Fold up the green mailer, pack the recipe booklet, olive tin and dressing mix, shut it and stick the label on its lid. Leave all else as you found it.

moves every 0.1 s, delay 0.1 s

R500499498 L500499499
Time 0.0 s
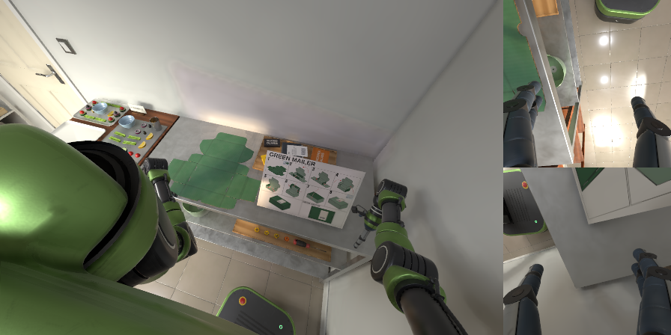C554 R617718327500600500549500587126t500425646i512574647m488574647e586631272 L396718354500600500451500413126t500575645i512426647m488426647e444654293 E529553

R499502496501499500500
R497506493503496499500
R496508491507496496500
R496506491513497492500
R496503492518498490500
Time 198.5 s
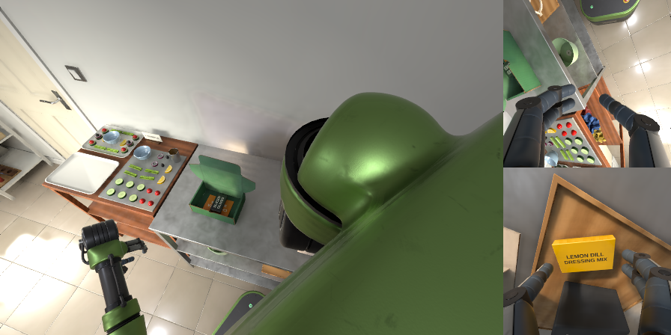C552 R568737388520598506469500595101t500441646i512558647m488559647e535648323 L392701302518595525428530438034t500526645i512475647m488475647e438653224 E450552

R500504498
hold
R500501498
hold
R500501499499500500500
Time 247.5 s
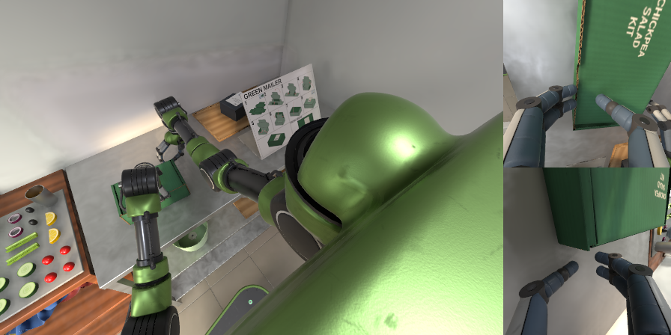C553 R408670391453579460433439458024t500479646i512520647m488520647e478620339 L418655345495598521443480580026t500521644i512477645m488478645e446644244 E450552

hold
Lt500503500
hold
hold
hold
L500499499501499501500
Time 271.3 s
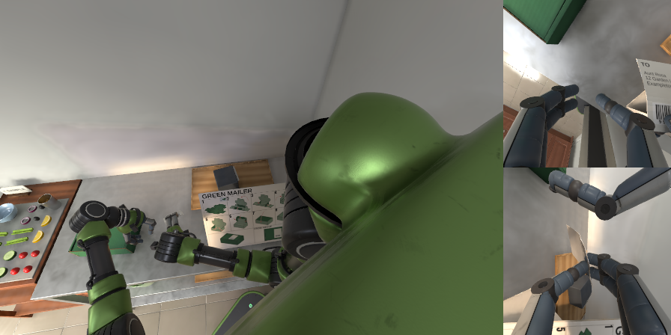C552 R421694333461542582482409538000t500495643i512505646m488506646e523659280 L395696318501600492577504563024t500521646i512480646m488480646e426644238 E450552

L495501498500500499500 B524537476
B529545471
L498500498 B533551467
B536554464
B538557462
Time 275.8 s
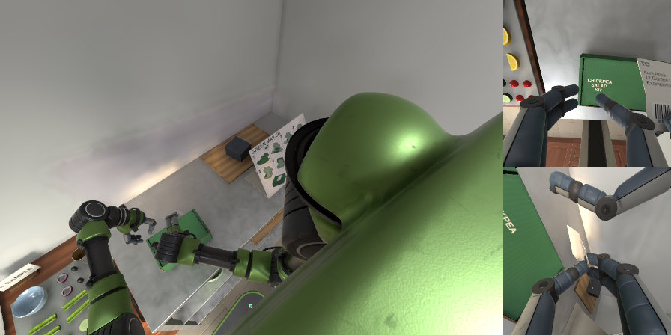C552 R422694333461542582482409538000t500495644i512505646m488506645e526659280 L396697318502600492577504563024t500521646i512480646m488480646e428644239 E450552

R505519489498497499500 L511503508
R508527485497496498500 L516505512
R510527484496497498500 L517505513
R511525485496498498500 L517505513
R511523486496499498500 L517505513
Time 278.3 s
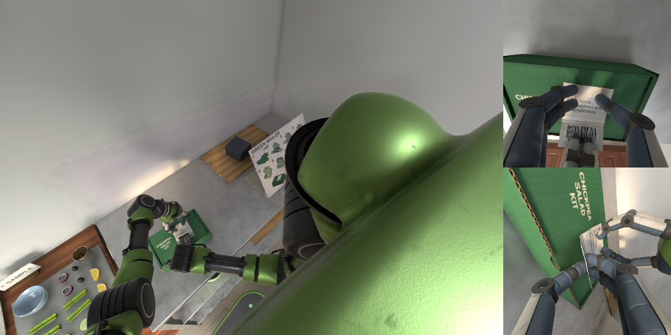C552 R430719322462560571472420553000t500494644i512504646m488506645e530659280 L417721339502600493577503563024t500520645i512479646m488480646e431634257 E450552

Rt500519491i500475483 Lt500502501i500502501
hold
R500499500t500510496i500487493m500486493
R500498500t500500499i500500501m500499500 Lt500502501i500502501
R500497500t500499500i500502500m500501500 Lt500502501i500502501
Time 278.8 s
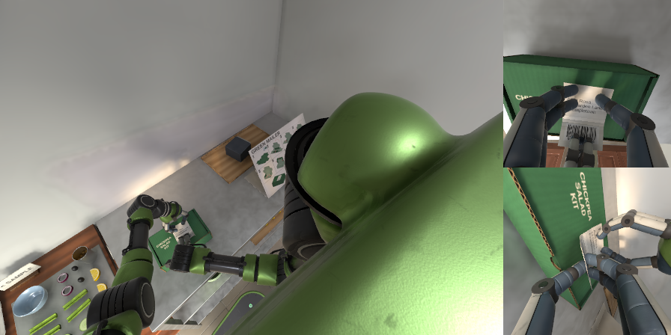C552 R430719322462560571472420553000t500493645i512504646m488506646e530659280 L417721339502600493577503563024t500520645i512479646m488480646e431634257 E450552

R500497500t500497500i500503500m500503500
R500497500t500497500i500504499m500504499 Li500502501
R500497500t500491500i500510500m500508500
R500496500t500481500i500518500m500517501 Lt500503501
R500496500t500477500i500518501m500516501 Lt500503502i500502501
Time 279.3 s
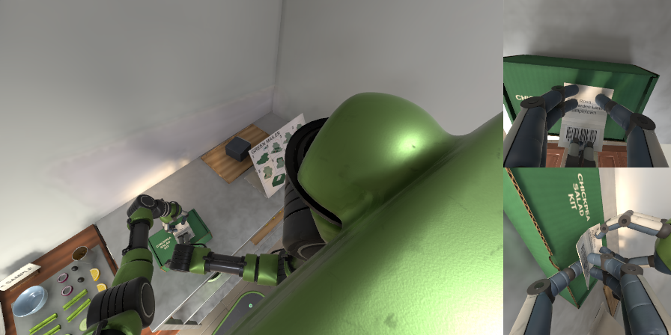C552 R430718322462560571472420553014t500483645i512514646m488515646e531659280 L417721339501600493577503563024t500521645i512480646m488480646e431634257 E450552

R500496499t500480499m500512501
R501496497t500486498
R503497495t500491499
R505498493
R507499491t500496500 Lt500504502i500502501
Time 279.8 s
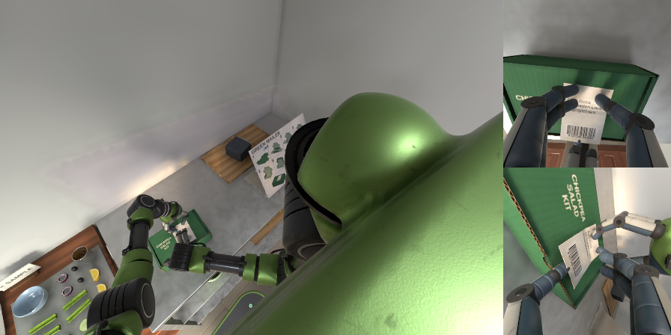C552 R430716322462559571472419552043t500466644i512526647m488526647e531659280 L417721338502600493578503563023t500520645i512480647m488480646e432634256 E450552

R508499490t500497501 Li500502501
R509499488t500498501 Lt500505502
R510499487t500499501
R512498484t500499500 Li500501501
R516497480t500499499 Lt500506502
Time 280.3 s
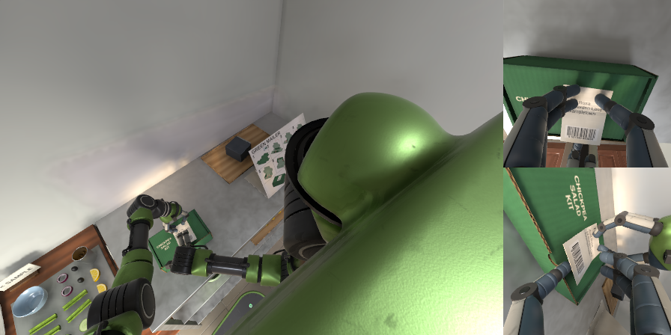C552 R433716318462559571472420553041t500468646i512526647m488526647e535659280 L417721338502600493578503563022t500520645i512482647m488480646e432634256 E450552

R517495479t500500499 L501509495499499500500i500499501
R519493477t500504500
R517493480t500504500 Li500498500
R511495487 Lt500506502
R505498494t500502500 Li500497501
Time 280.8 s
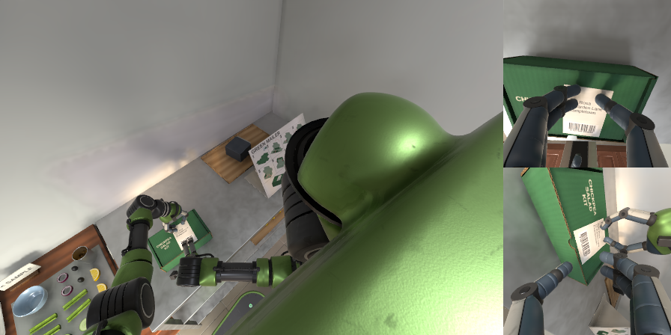C552 R440714310462560571472420553039t500471645i512526647m488526647e541658281 L417721339502600494577502564022t500520645i512482646m488480646e431634256 E450552

Li500497501
hold
Lt500507502i500496501
hold
Li500495501
R500500501
Lt500508503
Li500495502
Li500495502
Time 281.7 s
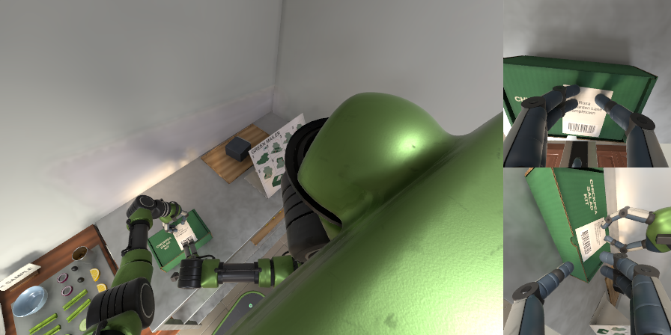C552 R440713310462560571472420553037t500472645i512526647m488526647e542658281 L417721339502600494577502564023t500520645i512481646m488480646e431634256 E450552

R500501500 Lt500509503i500495502
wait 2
R512493507t500496500i500505500m500505500 L503508494500500502500t500509503i500494502
R525487514t500489500i500512500m500512500 L506506491501500503500
R537482520i500511500m500511500 L510506486501500503500
R541480521 L514507481500500502500t500509503
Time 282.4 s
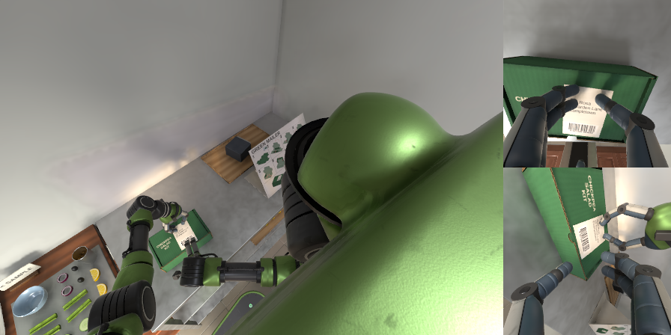C552 R445711313462560570472420553050t500466645i512533647m488533647e549656280 L418721338501600496577502564025t500521646i512479647m488480646e434638252 E450552

R542480521 L516507477
R541480521 L517508476499500501500i500499500
R540480521 L517508476t500505501
R540480521 L516508476499500501500t500503501i500504499
R540480521 L515508476t500502500
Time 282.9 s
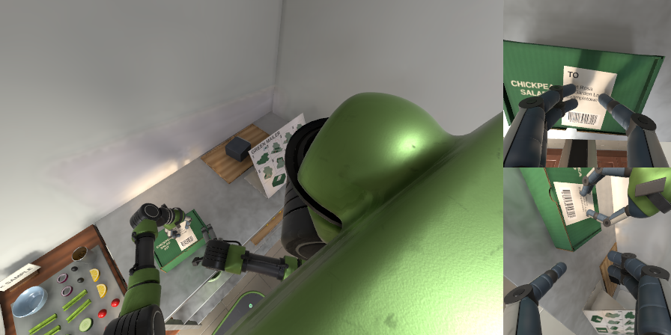C552 R461703322462560570472420553060t500461645i512538647m488538647e562651271 L423721331499600498577502564031t500526647i512476648m488480646e439646241 E450552

R538481520 L515508476499501501500t500501500i500504499
R527486514 L516508476t500499500
R515492507 L515507477
L512507481498500501500t500499500
L508506486t500499500
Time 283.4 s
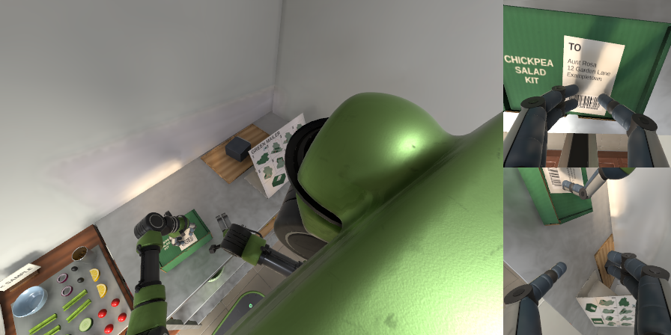C552 R473697328462560570472420553060t500461645i512538647m488538647e566647261 L428722324498600500577502564027t500524646i512480647m488480646e443651232 E450552

L505502491t500499500
L503496493499501501500t500499501
L502484494500501502500
L499470494
L490460487501500502500t500499499
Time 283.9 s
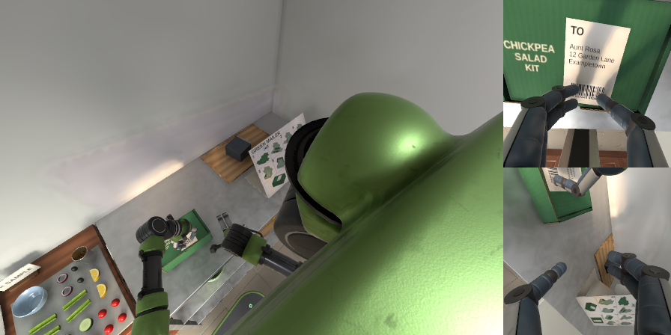C552 R473697328462560570472420553060t500461645i512538647m488538647e567647260 L430719321497600499577503564025t500522646i512480647m488480646e445653228 E450552

L480458477501500502500
L469460467501500501500
L463462461
L459464458
L461467460
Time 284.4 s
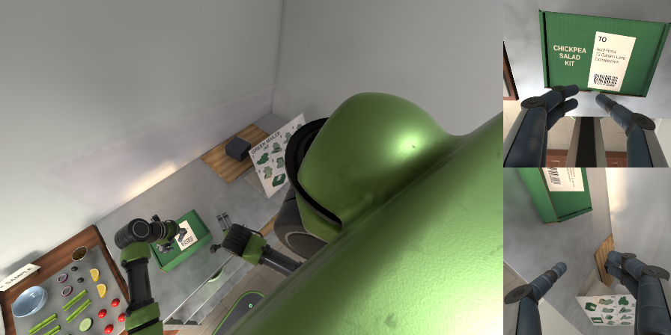C552 R473697328462560571472420553060t500461645i512538647m488538647e567647261 L420703311495600501577503564024t500521645i512480647m488480646e444655220 E450552

L472477470
L485487484
hold
hold
hold
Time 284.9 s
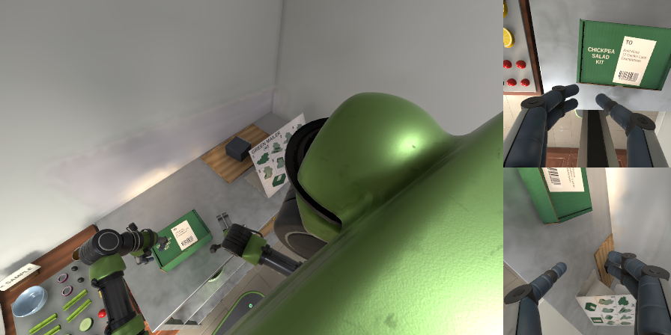C552 R473697328462560571472420553060t500461645i512538647m488538647e567647261 L411696302495600501577503564024t500521645i512480647m488480646e443656217 E450552

hold
hold
hold
R501499498
hold
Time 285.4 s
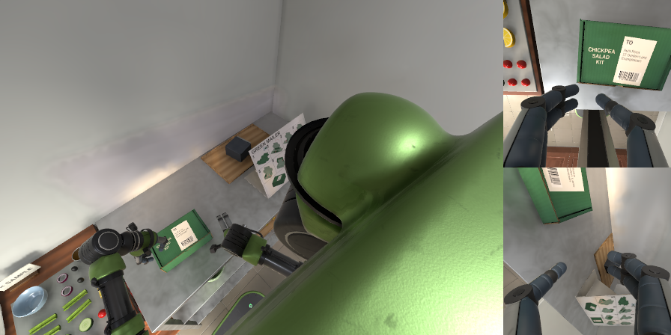C552 R473697328462560571472420553060t500461645i512538647m488538647e567647261 L411696302495600501577503564024t500521645i512480647m488480646e443656217 E450552

hold
hold
hold
hold
hold
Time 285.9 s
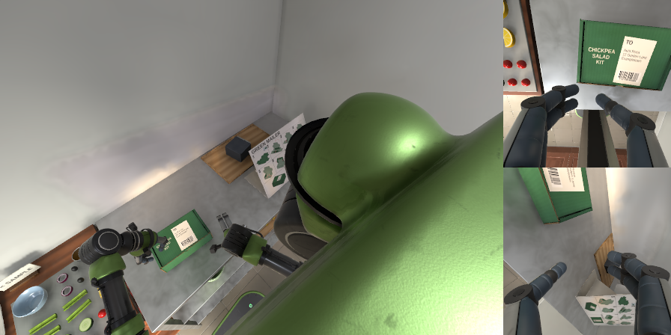C552 R473697328462560571472420553060t500461645i512538647m488538647e567647261 L411696302495600501577503564024t500521645i512480647m488480646e442656217 E450552

done
